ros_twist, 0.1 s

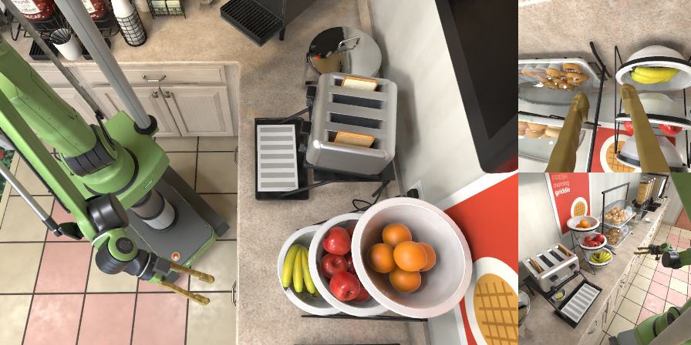R 623 -20 1207, 75 33 -58, -56 77 -30, 42. Camera 757 53 2175, -26 26 -93, 71 70 0

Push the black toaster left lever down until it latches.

twist: {linear: {x: -0.041, y: 0.191, z: -0.073}, angular: {x: -0.58, y: -0.22, z: 0.20}}
gripper: {position: 0.007}
